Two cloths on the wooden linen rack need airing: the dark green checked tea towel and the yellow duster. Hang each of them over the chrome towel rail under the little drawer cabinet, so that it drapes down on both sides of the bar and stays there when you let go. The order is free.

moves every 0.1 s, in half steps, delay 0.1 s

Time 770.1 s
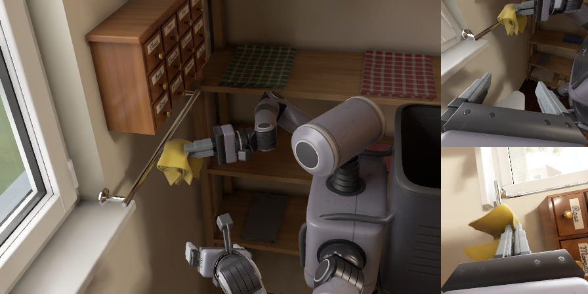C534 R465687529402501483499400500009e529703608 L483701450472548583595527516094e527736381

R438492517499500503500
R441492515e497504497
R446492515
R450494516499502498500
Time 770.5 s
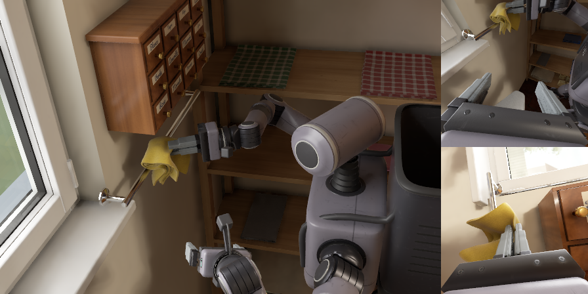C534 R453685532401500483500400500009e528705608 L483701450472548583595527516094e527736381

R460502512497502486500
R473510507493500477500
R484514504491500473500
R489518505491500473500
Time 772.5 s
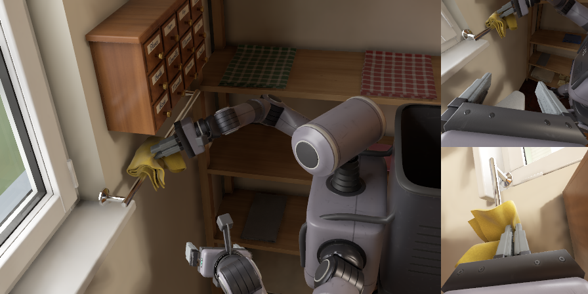C534 R442691536406529482469405508008e526703603 L483701450472548583595527516094e527736381

R499498498499500498534
R499498498
hold
R496502502
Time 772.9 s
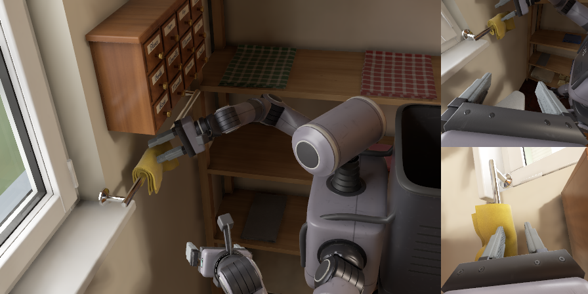C534 R442690535406530482469405509042e526703603 L483701450472548583595527516094e527736381

hold
hold
hold
hold
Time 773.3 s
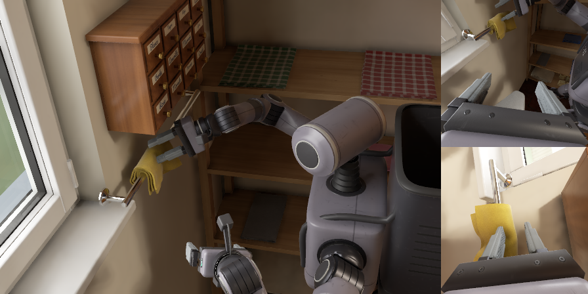C534 R442690535406530482468406509042e526703603 L483701450472548583595527516094e527736381

hold
hold
hold
hold
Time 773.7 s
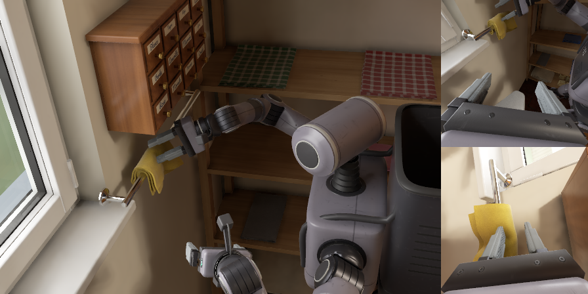C534 R442690535406530482468406509042e526703603 L483701450472548583595527516094e527736381

hold
hold
hold
hold
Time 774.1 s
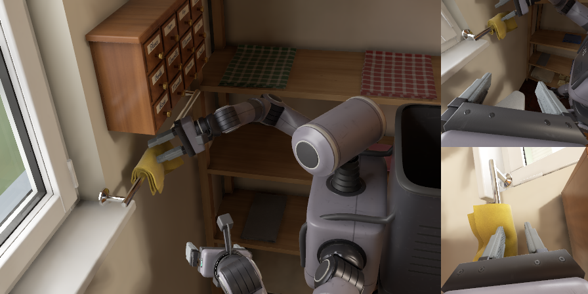C534 R442690535406530482468406509042e526703603 L483701450472548583595527516094e527736381

hold
hold
hold
hold
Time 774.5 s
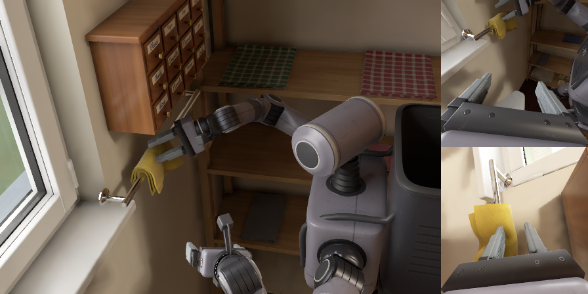C534 R442690535406530482468406509042e526703603 L483701450472548583595527516094e527736381

hold
hold
hold
hold
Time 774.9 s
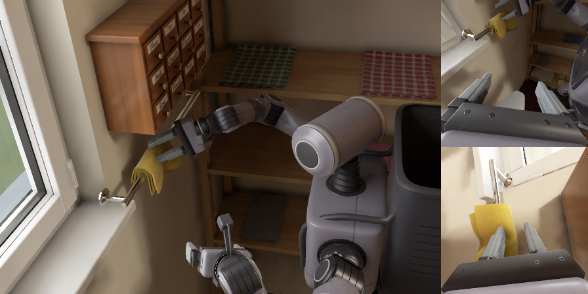C534 R442690535406530482468406509042e526703603 L483701450472548583595527516094e527736381

hold
hold
hold
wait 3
R504492498505500511500
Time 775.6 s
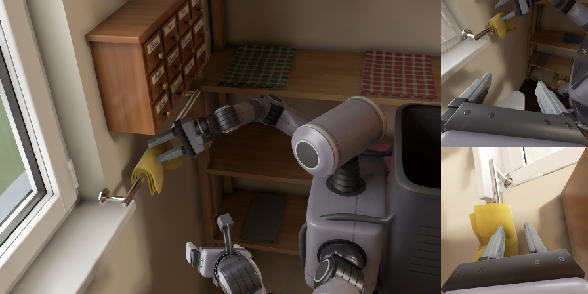C534 R442690535406530482468406509042e526703603 L483701450472548583595527516094e527736381

R513482495506500521500
R525478492505498522500
R537478489505498517503
R547478488503500512500
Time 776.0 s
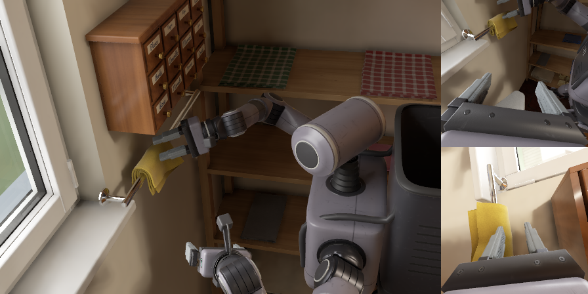C534 R445687534403519483479402505042e527703605 L483701450472548583595527516094e527736381

R552480485501500508505
R560484484502500506500
R562488483
R540492488
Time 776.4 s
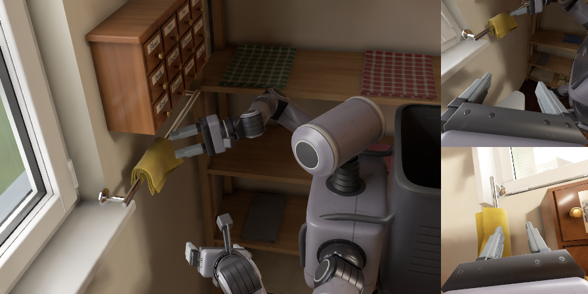C534 R459683531402512483487401503047e530700606 L483701450472548583595527516094e527736381

R513498495
hold
hold
hold
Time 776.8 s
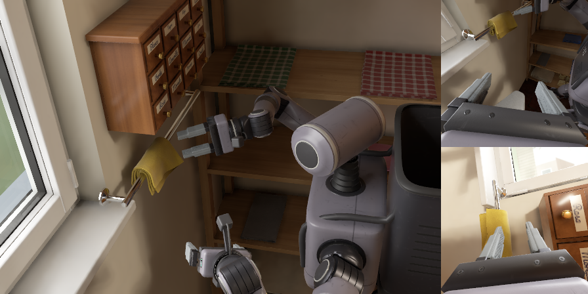C534 R462682530402512483487401503047e531698606 L483701450472548583595527516094e527736381

hold
hold
R521494472495490489503
R543486446491478478506
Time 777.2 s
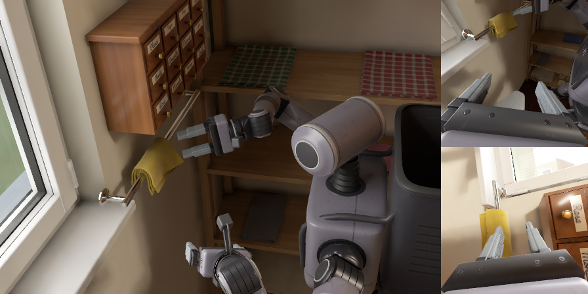C534 R463682529403514482485401504047e531698606 L483701450472548583595527516094e527736381

R551480445492474475500
R549482456492474475509
R547482468492472475500
R548482474493472477503
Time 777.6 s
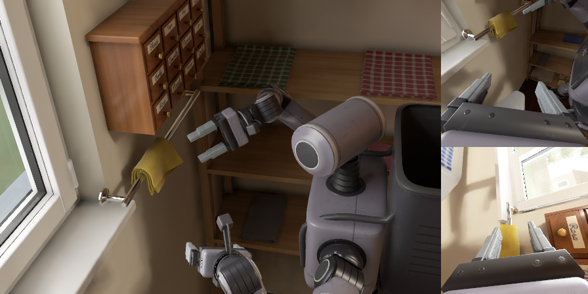C534 R474678518412530462466406505056e531695603 L483701450472548583595527516094e527736381

R548480480495472476500
R548480485495472476503
R548478491495472476500
R545480495495472476503
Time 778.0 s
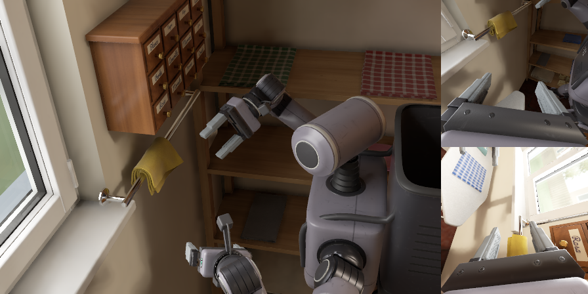C534 R484674514429542443449414500062e531695603 L483701450472548583595527516094e527736381

R546478496493470477500
R546478501495470476503
R545478505495472478500
R545478505495472478503
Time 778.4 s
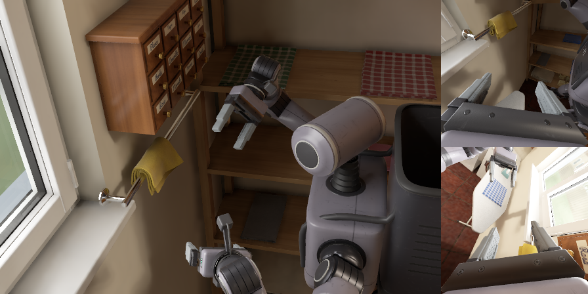C534 R493670514449549429437423491068e530695602 L483701450472548583595527516094e527736381

R546476507495472478500
R548476511495470478503
R546476514495470478500
R545476516497470477503
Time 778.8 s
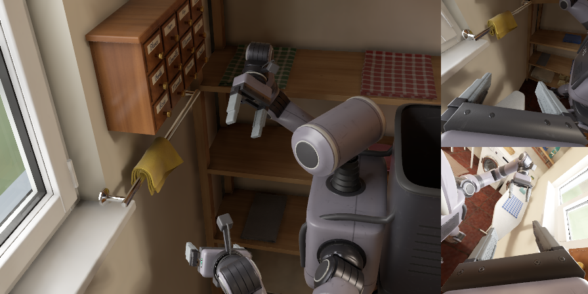C534 R505664516478553418428435477074e529695600 L483701450472548583595527516094e527736381

R548478517497470477500
R551478518497470477503
R550478523497470477500
R551480525498470479503
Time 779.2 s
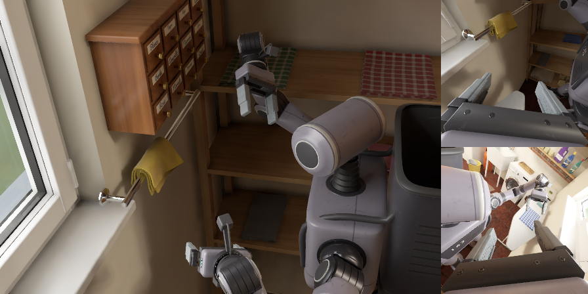C534 R516659521507553415425447461080e528695597 L483701450472548583595527516094e527736381

R551482529499470481500
R551482531501468480503
R553484535501468480500
R554486538501468480503
